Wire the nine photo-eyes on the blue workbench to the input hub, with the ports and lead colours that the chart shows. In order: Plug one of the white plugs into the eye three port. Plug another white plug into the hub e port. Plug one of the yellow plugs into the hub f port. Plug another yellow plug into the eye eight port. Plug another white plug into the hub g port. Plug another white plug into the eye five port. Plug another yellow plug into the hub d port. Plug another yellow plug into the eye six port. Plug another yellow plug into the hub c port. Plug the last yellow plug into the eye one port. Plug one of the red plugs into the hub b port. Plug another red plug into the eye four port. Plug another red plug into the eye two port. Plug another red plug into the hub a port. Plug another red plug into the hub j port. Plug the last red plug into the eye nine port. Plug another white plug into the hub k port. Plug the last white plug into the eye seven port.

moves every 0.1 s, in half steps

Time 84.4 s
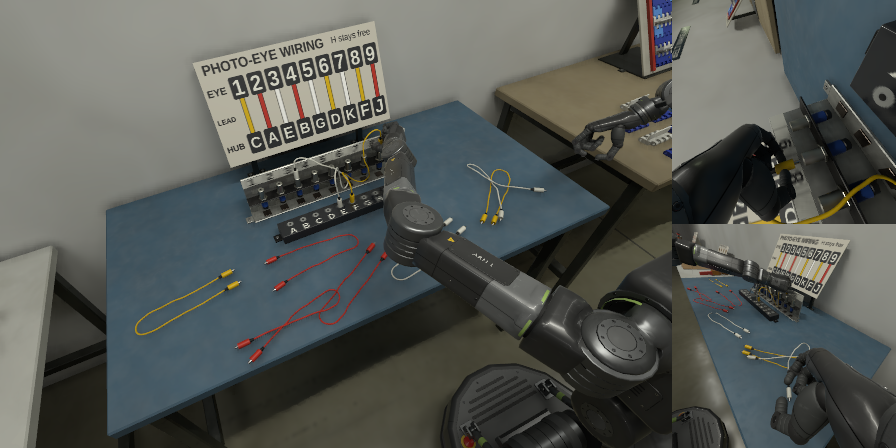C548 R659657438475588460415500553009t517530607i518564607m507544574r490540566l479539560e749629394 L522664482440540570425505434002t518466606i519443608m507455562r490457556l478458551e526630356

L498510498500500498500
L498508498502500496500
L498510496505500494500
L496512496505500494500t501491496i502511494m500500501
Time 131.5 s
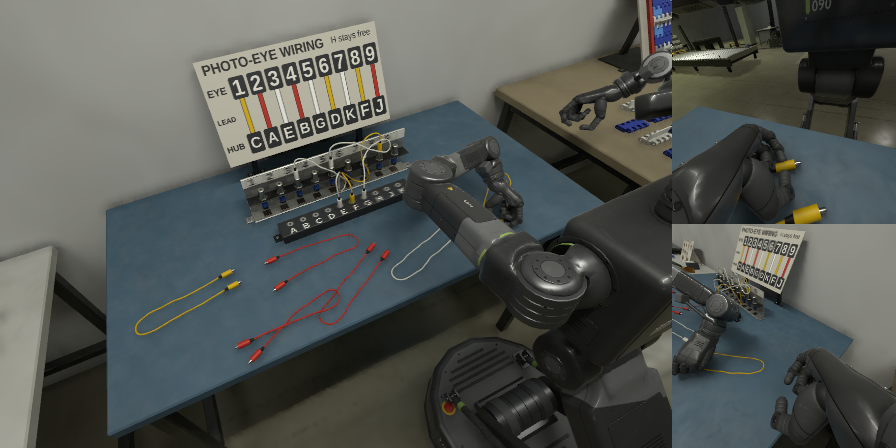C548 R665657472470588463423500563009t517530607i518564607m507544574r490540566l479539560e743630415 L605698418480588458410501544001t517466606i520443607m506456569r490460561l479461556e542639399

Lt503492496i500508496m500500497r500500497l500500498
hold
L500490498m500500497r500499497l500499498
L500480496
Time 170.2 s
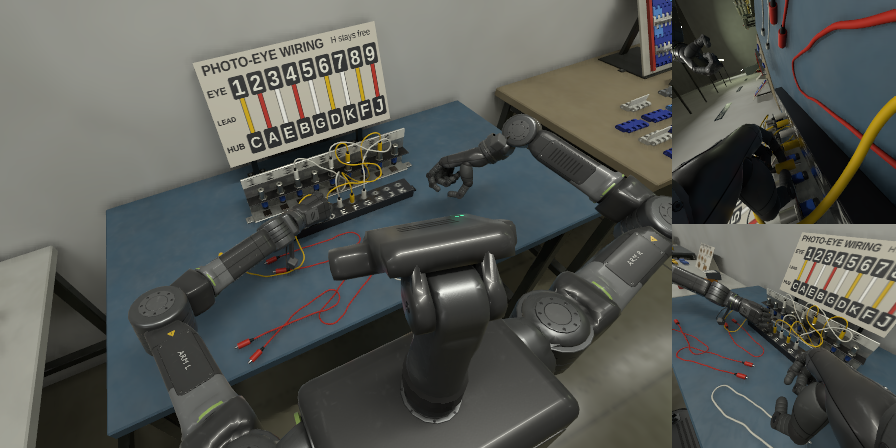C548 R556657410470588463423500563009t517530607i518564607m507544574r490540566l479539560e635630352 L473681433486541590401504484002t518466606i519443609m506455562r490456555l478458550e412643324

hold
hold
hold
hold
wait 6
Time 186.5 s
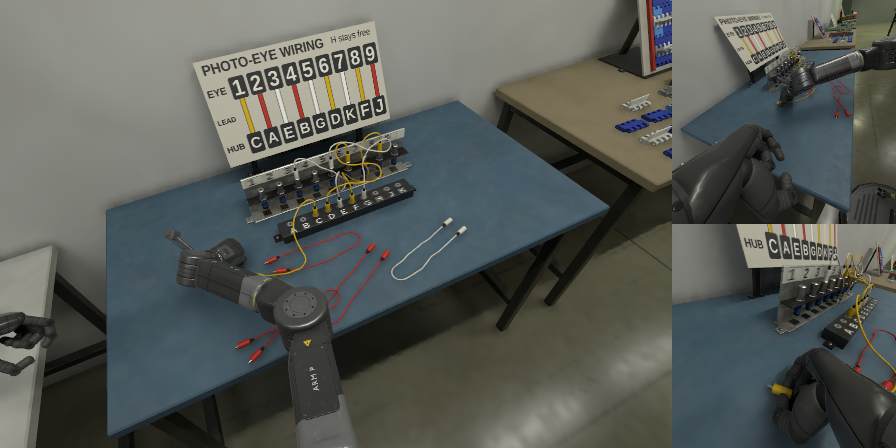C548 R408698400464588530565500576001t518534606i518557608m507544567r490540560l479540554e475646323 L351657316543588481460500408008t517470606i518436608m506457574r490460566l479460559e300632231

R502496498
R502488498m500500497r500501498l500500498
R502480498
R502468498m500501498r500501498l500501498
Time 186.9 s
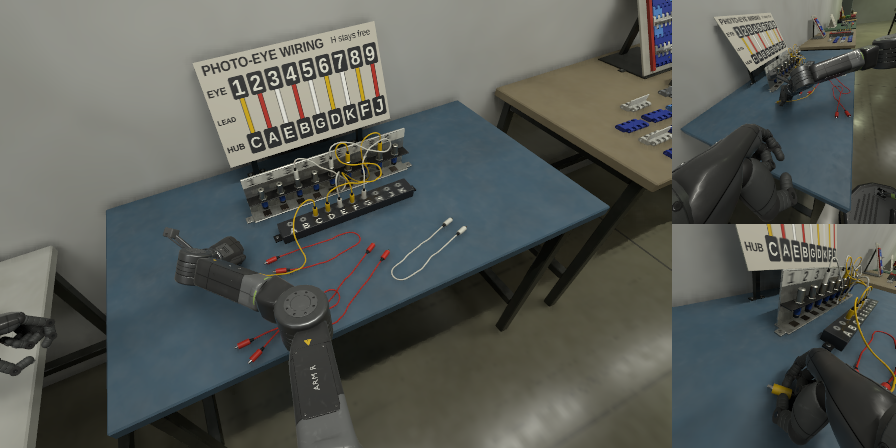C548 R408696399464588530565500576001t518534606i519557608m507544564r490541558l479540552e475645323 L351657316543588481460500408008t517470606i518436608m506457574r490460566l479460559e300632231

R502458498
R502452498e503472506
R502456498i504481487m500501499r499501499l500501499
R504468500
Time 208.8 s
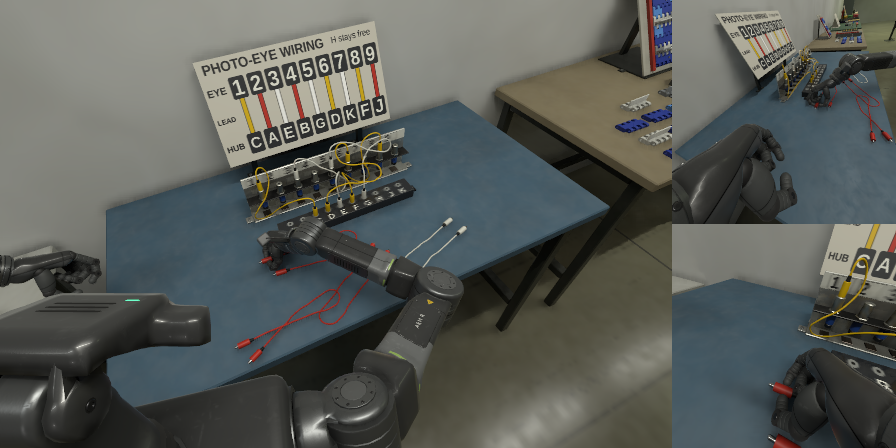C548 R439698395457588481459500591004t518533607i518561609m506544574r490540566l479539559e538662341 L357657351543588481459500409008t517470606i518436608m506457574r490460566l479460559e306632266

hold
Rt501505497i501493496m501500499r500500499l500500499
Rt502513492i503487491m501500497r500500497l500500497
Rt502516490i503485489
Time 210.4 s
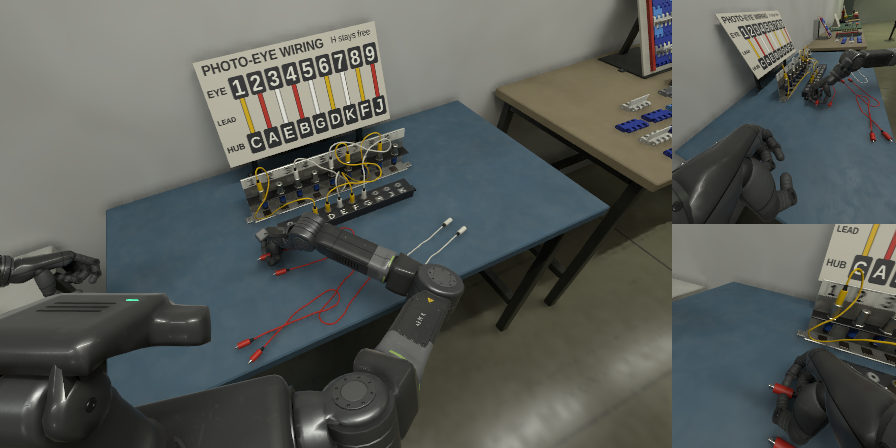C548 R439693395457588481459500591002t518534606i519558607m507545563r490541557l478541552e538660342 L357657351543588481459500409008t517470606i518436608m506457574r490460566l479460559e306632266

R500456502r500502499l500501499
R500470500
hold
hold
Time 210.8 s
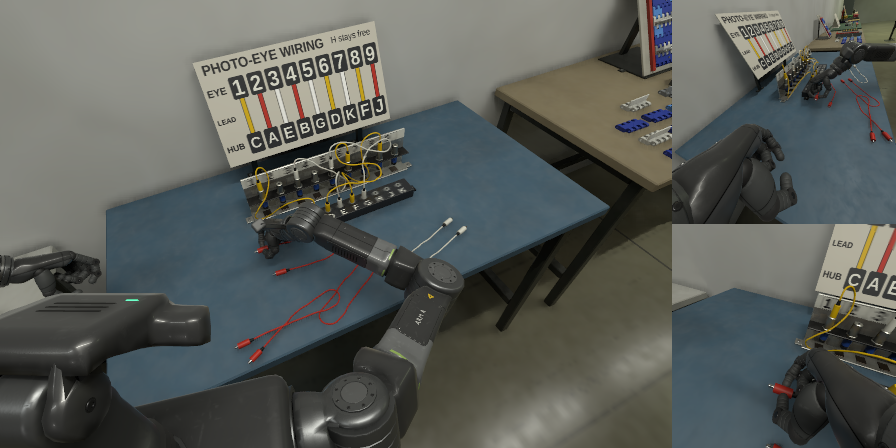C548 R438687396457588481459500591002t518534606i519558607m507545563r490543556l478542551e537657344 L357657351543588481459500409008t517470606i518436608m506457574r490460566l479460559e306632266

hold
R506496501506496497500
R510492503513492491500
R515484508526486483500
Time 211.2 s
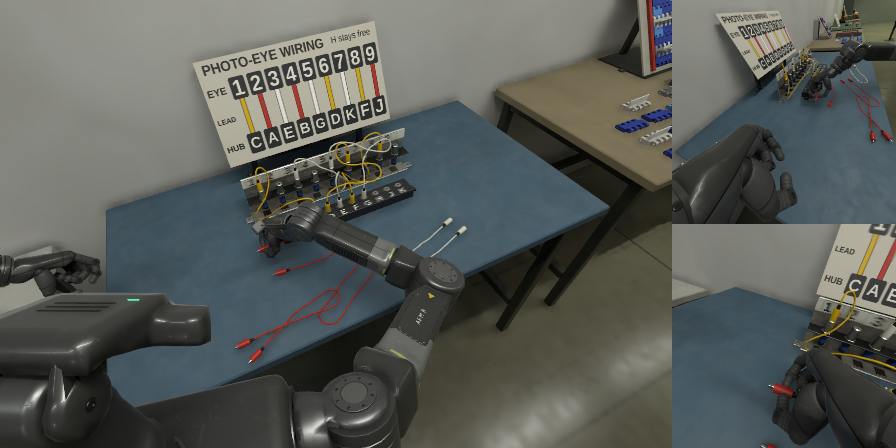C548 R440687397461591485456496590002t518534606i519558607m507545563r490543556l478542551e538657344 L357657351543588481459500409008t517470606i518436608m506457574r490460566l479460559e306632266

R521480512535480476500
R524476515544476471500
R526478515546476469500
R526478515548474469500e514472500
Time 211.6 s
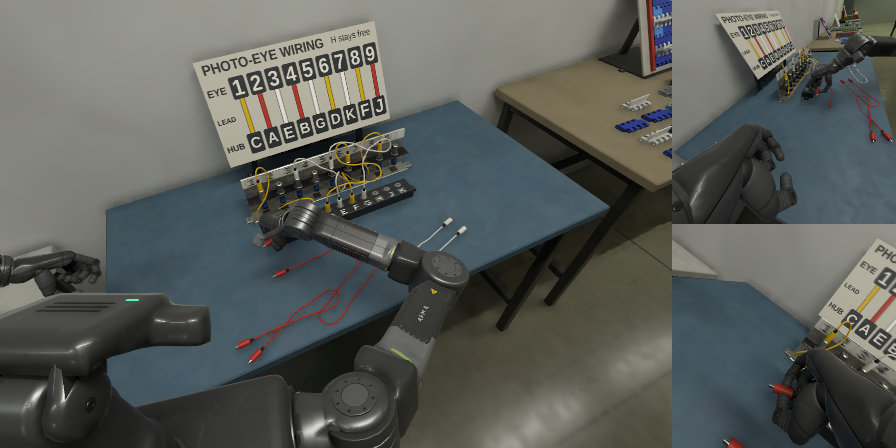C548 R445683400481598508440482578002t518534606i519558607m507545563r490543556l478542551e539653344 L357657351543588481459500409008t517470606i518436608m506457574r490460566l479460559e306632266

R528478515546474469500
R528478515546474469500
R528482515546474469500
R526482515546474469500
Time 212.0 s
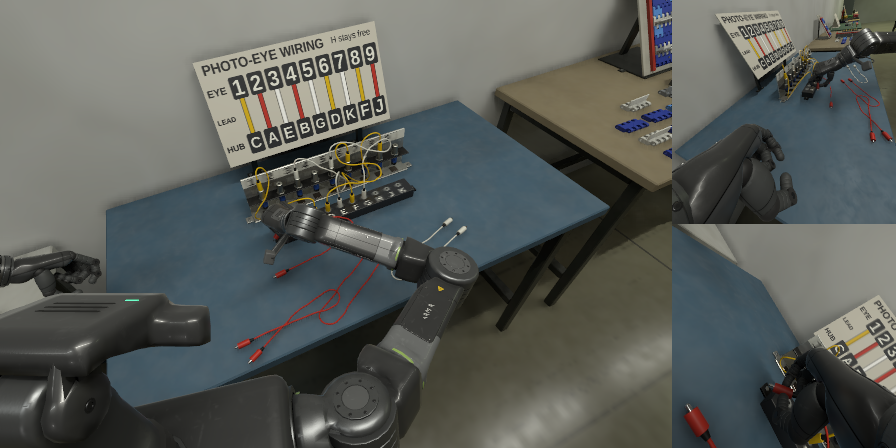C548 R451679405498593536423476558002t518534606i519558607m507545563r490543556l478542551e542648344 L357657351543588481459500409008t517470606i518436608m506457574r490460566l479460559e306631266

R528482515546474469500
R529480513546474469500
R531482514546474469500
R530484516546474471500
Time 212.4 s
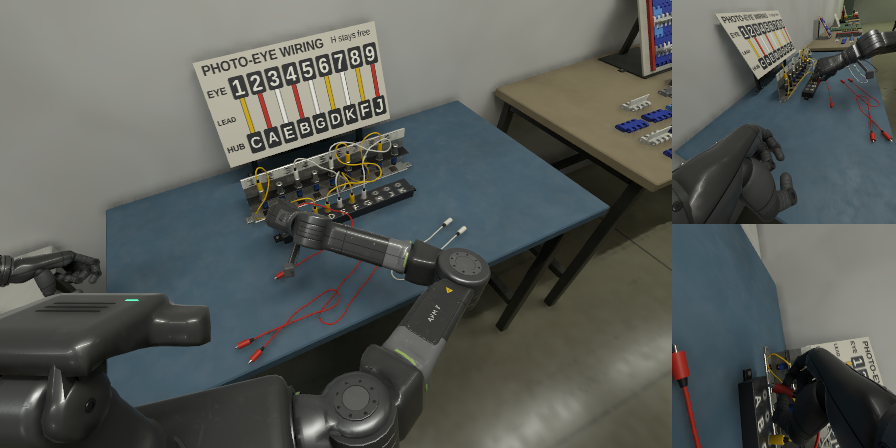C548 R457675409508576564409479536002t518534606i519558607m507545563r490543556l478542551e547646341 L357657351543588481459500409008t517470606i518436608m506457574r490460566l479460559e306631266

R530486518546474471500
R530492522544476471500
R527498529541478473500
R521514545535480478500
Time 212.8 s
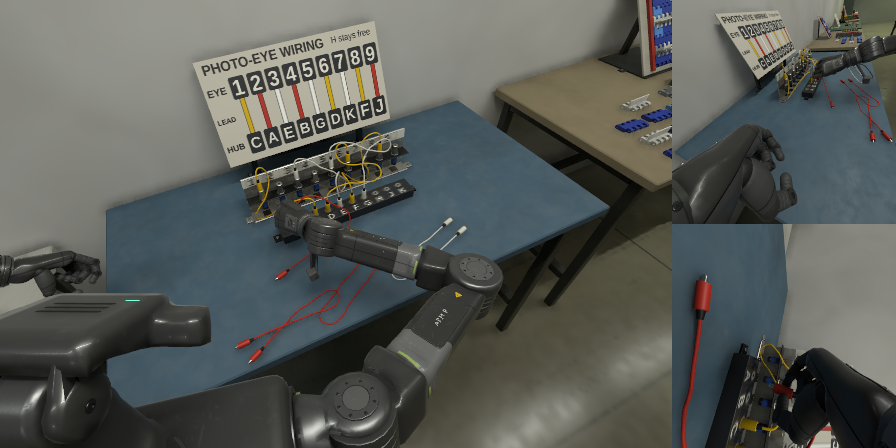C548 R461673414509556582402489518002t518534606i519558607m507545563r490543556l478542551e551646337 L357657351543588481459500409008t517470606i518436608m506457574r490460566l479460559e306631266

R513524560528484483500
R507532559517490488500
R506530551513494491500
R504522533t502509495i501492496
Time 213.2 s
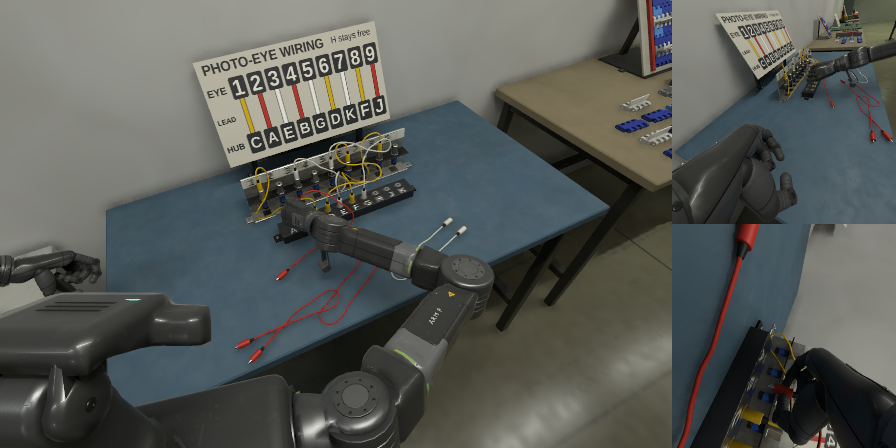C548 R463679427506542591400497508002t518534606i519558607m507545563r490543556l478542551e549648338 L357657351543588481459500409008t517470606i518436608m506457574r490460566l479460559e306631266

R502514516t502507496i501494497
R502504504
hold
Rt500506497
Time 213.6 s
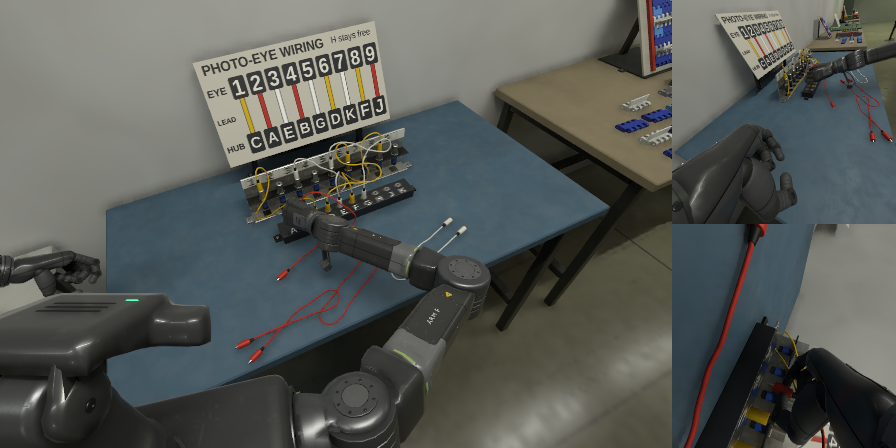C548 R463681428506541591400497508002t519535605i518558608m507545563r490543556l478542551e548650339 L357657351543588481459500409008t517470606i518436608m506457574r490460566l479460559e306631266

hold
hold
R502498498
R502500498500498498500
R500506500501498492500
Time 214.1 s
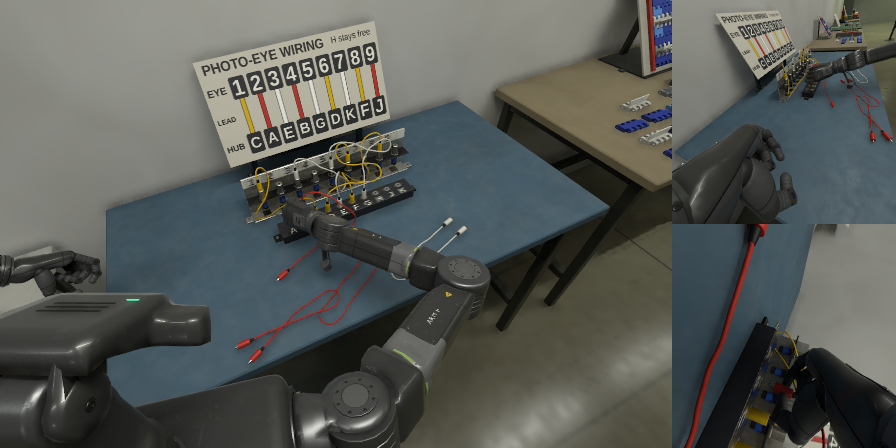C548 R463681428506541591400497508002t519535605i518558608m507545563r490543556l478542551e548649339 L357657351543588481459500409008t517470606i518436608m506457574r490460566l479460559e306631266

R500510502503500488500
R500512500503500490500
R502510498
R502510498500500502500
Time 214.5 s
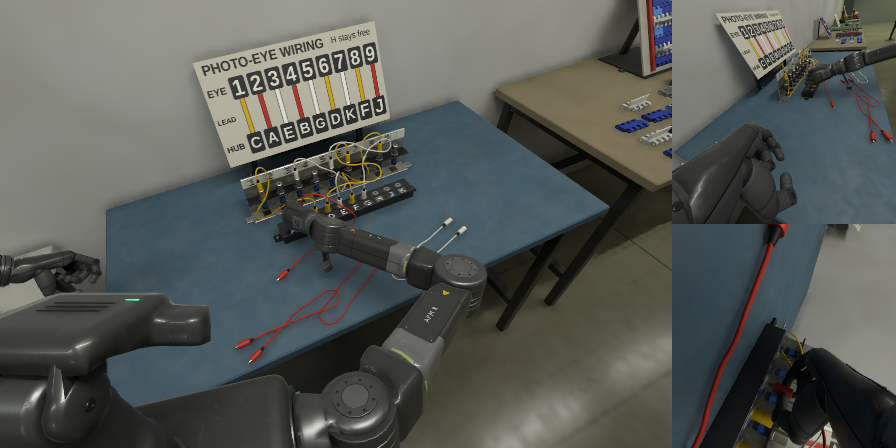C548 R463683429508540591400503507002t519535605i518558608m507545563r490543556l478542551e547650340 L357657351543588481459500409008t517470606i518436608m506457574r490460566l479460559e306631266

R502510498
R502510500501500506500
R504510500501500506500t501508496i502491495
Rt501510495i502489494
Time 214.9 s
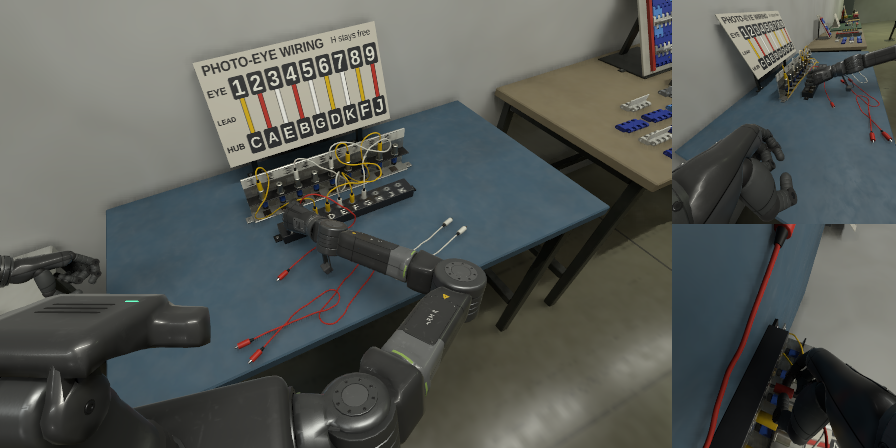C548 R463685429506539592400500507002t518535605i519558608m507545563r490543556l478542551e547652339 L357657351543588481459500409008t517470606i518436608m506457574r490460566l479460559e306631266

Rt502512494i502487492
Rt503514492i503486491
Rt503515492i502484490
Rt503516491i500482488
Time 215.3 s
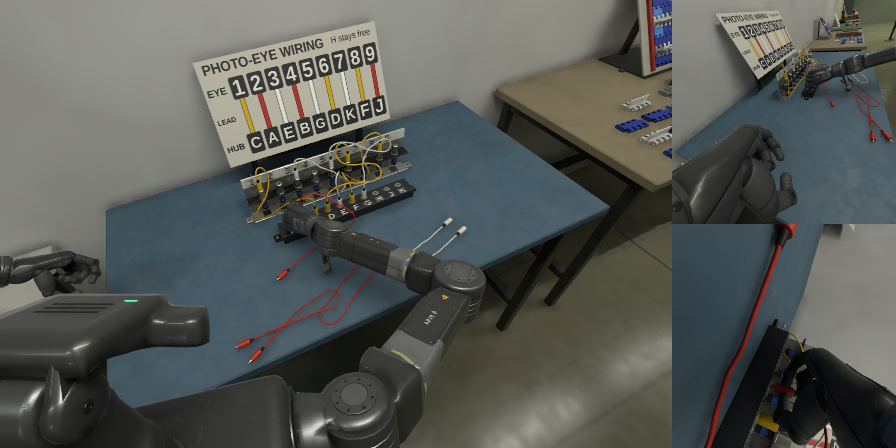C548 R463685429506539592400499507001t517535605i519558607m507545563r490543556l478542551e547653339 L357657351543588481459500409008t517470606i518436608m506457574r490460566l479460559e306631266

Rt504519490i503481489
R502504498
hold
hold
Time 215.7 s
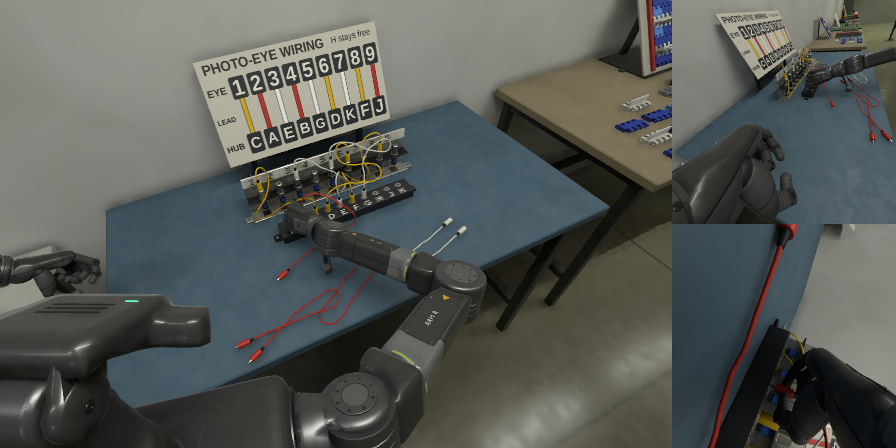C548 R463685429506539592400499507001t517535605i519557608m507545563r490543556l478542551e547653339 L357657351543588481459500409008t517470606i518436608m506457574r490460566l479460559e306631266

R504510498500500504500
R504514498499500506500
R504520498499502508500
R504522498499502508500
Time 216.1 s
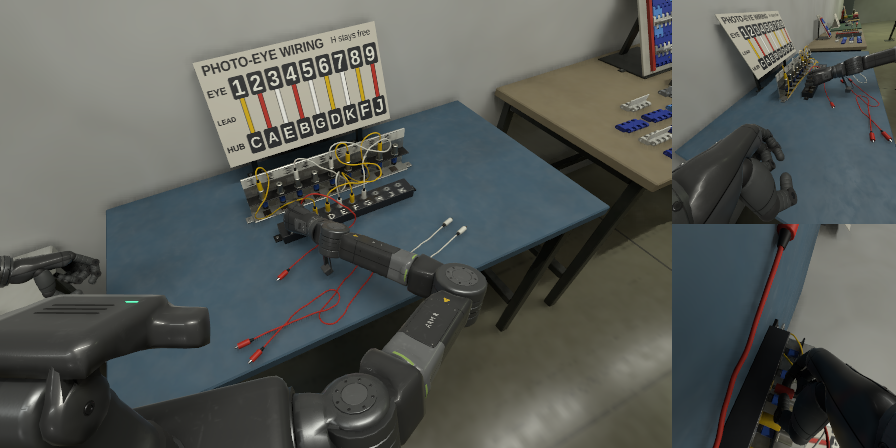C548 R463685429505539592400496507001t517535605i519557608m507545563r490543556l478542551e547655338 L357657351543588481459500409008t517470606i518436608m506457574r490460566l479460559e306631266

R504526500
R504524500
R504522500
hold
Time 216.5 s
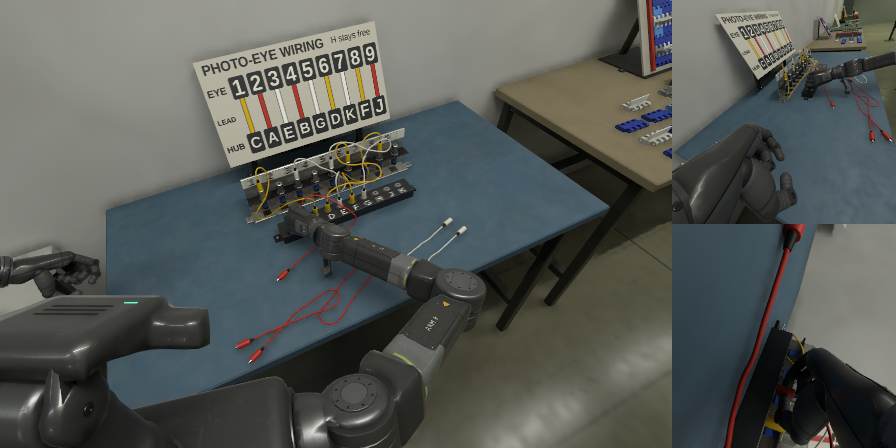C548 R463687429504539592401493508001t516535605i518557608m507545563r490543556l478542551e547657337 L357657351543588481459500409008t517470606i518436608m506457574r490460566l479460559e306631266

hold
R502504500497500488500t503510495i502490495e499474512
R500494498496500479500t501500500i500499500
R500492498498500482500t500499500i500501500
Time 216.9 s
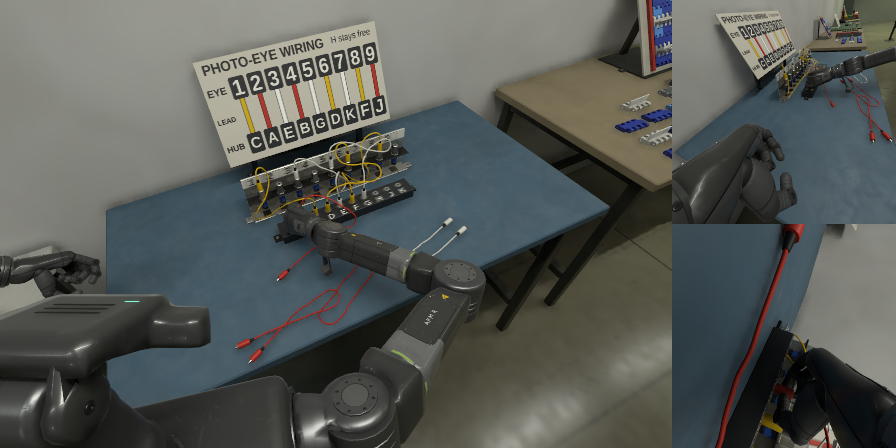C548 R463686429508540591400502508002t517534606i518558608m507545563r490543556l478542551e547652339 L357657351543588481459500409008t517470606i518436608m506457574r490460566l479460559e306631266

Rt499498500i500501500
Rt499498500i500501499
R502494496t499497501i500502500
R501492488t499495500i499506499m500499504r500498504l500498503
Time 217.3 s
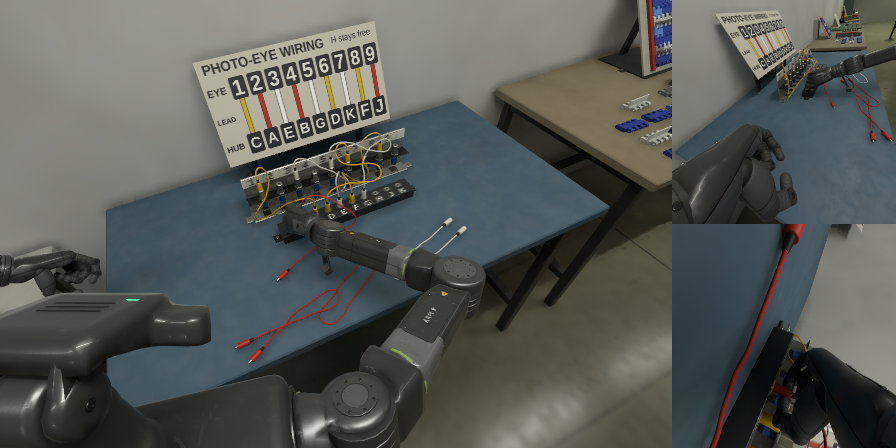C548 R463686428508540591400504508007t516531607i518560608m507545563r490543556l478542551e546651340 L357657351543588481459500409008t517470606i518436608m506457574r490460566l479460559e306631266

R499490476t500496500m500499506l500499503
R497480453496502502500t501500500i499503500m500500506r500498507l501498506
R494466429490504501500m500500506l500499503
R494448409482508502500m500500505r500499504l500500503
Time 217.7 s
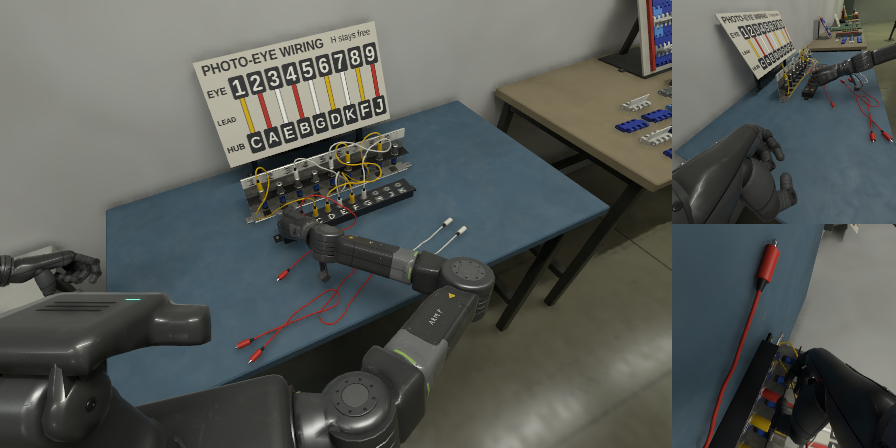C548 R463682420509542590400503509010t517529607i517565608m507544570r490541562l478540556e550649338 L357657351543588481459500409008t517470606i518436608m506457574r490460566l479460559e306631266

R497438401471512505500m500499504l500500502
R508438410459518507500t501500500m500500503r500500502
R518448428450522510500r500500502e512442501
R530458447444524512500l500500501
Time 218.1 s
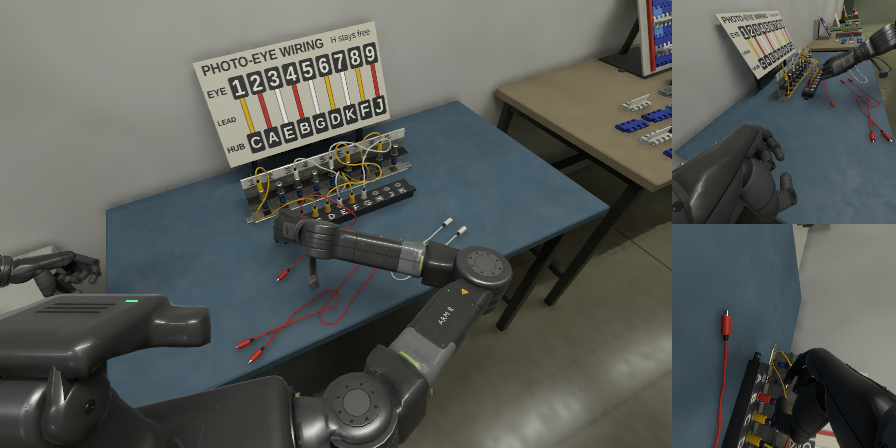C548 R464671401516567573402502521009t518530607i517565608m507544574r490540565l478540558e553640337 L357657351543588481459500409008t517470606i518436608m506457574r490460566l479460559e306631266

R539466460440526515500
R544468469440526517500
R544470469441526521500l501499501
R544470469443526524500
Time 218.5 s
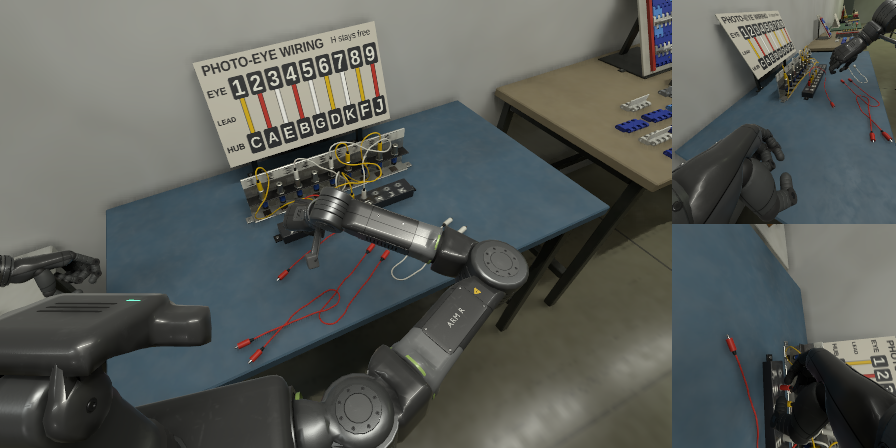C548 R472667393516591538407501537009t518530607i517565608m507544574r490540566l479539559e556633334 L357657351543588481459500409008t517470606i518436608m506457574r490460566l479460559e306632266

R546470469443528526500
R548472469444526528500
R548474469446526530500
R548476469448526532500
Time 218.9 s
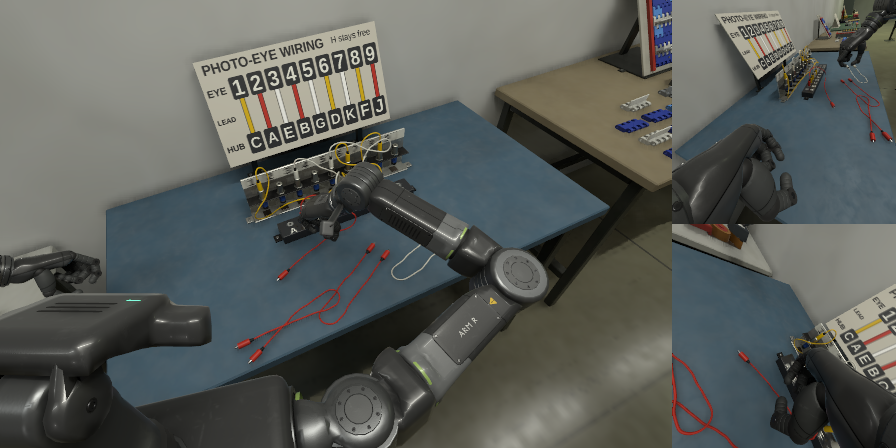C548 R481662386500600500415500553009t518530607i517565608m507544574r490540566l479539559e561631329 L357657351543588481459500409008t517470606i518436608m506457574r490460566l479460559e306632266

R548478467448526534500
R548478467451526537500
R544480469456524535500
R535484476467518528500
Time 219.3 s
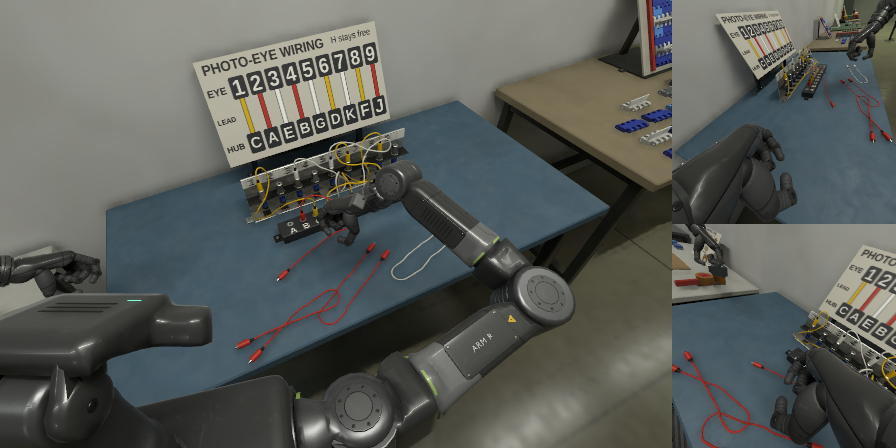C548 R488658379477594474424499565009t518530607i517565608m507544574r490540566l479539559e567632320 L357657351543588481459500409008t517470606i518436608m506457574r490460566l479460559e306632266

R524490485478512518500
R511494491489506509500
hold
hold
hold
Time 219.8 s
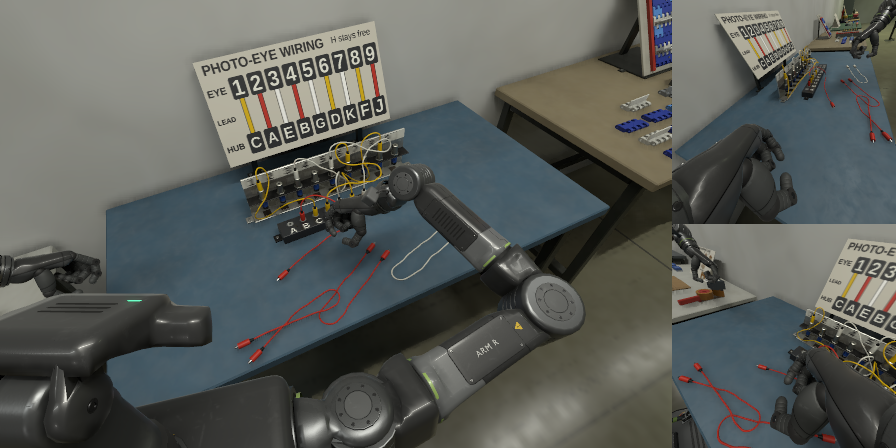C548 R490657377467588466428500570009t518530607i517565608m507544574r490540566l479539559e569632316 L357657351543588481459500409008t517470606i518436608m506457574r490460566l479460559e306632266

hold
hold
R498500500
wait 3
B500499500
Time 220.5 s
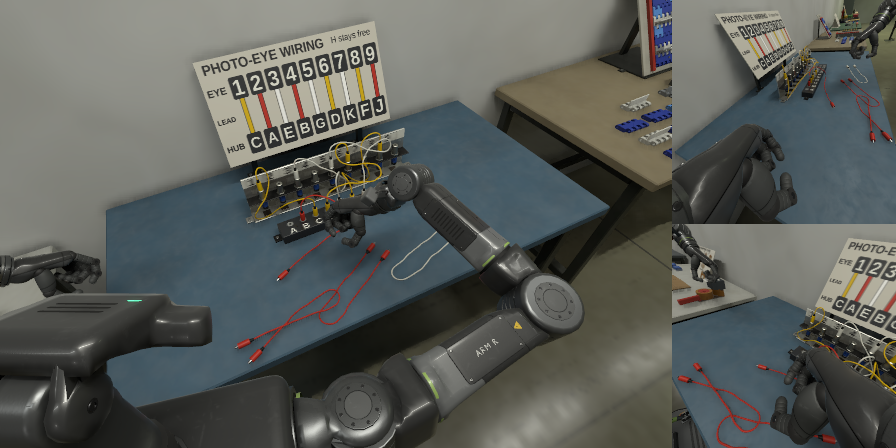C548 R490657377467588466428500569009t518530607i517565608m507544574r490540566l479539559e569632317 L357657351543588481459500409008t517470606i518436608m506457574r490460566l479460559e306632266

B503491500
B507476501
B510463502
B511458502
